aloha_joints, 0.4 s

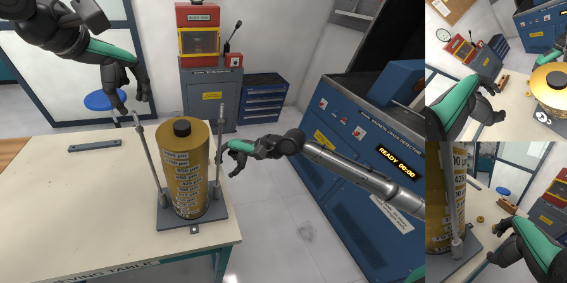R joints 31 57 -38 113 71 -45 13, 478 -131 865, -5 38 -92, 87 47 14, 43, tips 14 18 124, 24 76 125, 7 76 125, -10 40 66, -21 39 60. L joints 78 39 -45 111 69 -92 27, 497 88 1110, 0 -2 -100, -84 54 -1, 42, tips 15 -18 124, 23 -75 125, 6 -75 125, -10 -40 66, -21 -39 59. Torso joints 252. Base. Camera 136 -16 1310, 72 -15 -68, -18 -98 2
[1.356, 0.687, -0.778, 1.940, 1.196, -1.608, 0.463, 0.44, 0.015, -0.018, 0.124, 0.023, -0.075, 0.125, 0.006, -0.075, 0.125, -0.010, -0.040, 0.066, -0.021, -0.039, 0.059, 0.535, 0.994, -0.662, 1.974, 1.231, -0.788, 0.222, 0.45, 0.014, 0.018, 0.124, 0.024, 0.076, 0.125, 0.007, 0.076, 0.125, -0.010, 0.040, 0.066, -0.021, 0.039, 0.060, 0.252, 0.000, 0.000, 0.000]

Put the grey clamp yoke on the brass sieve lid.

[1.230, 0.786, -0.793, 1.832, 1.084, -1.465, 0.411, 0.44, 0.015, -0.017, 0.124, 0.023, -0.075, 0.125, 0.006, -0.075, 0.126, -0.010, -0.040, 0.065, -0.021, -0.039, 0.060, 0.726, 0.864, -0.756, 1.783, 1.379, -0.937, -0.174, 0.45, 0.015, 0.017, 0.124, 0.024, 0.076, 0.125, 0.007, 0.076, 0.125, -0.010, 0.040, 0.066, -0.021, 0.039, 0.059, 0.254, 0.000, 0.000, 0.000]
